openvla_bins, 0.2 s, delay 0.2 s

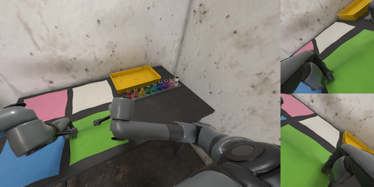R -124 130 557, -5 74 67, -38 -63 68, 0, tips 13 48 118, 23 42 122, 6 61 122, -13 48 119. L -306 186 496, 4 72 69, 40 62 -67, 0, tips 12 -47 119, 23 -42 122, 6 -61 122, -13 -48 121. Base. Camera 1311, 0 -74 -68

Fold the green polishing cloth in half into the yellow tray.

128 116 117 128 128 128 0 128 128 128 128 128 128 128 128 128 128 128 128 128 116 117 128 128 128 0 128 128 128 128 128 128 128 128 128 128 128 128 128 128 128
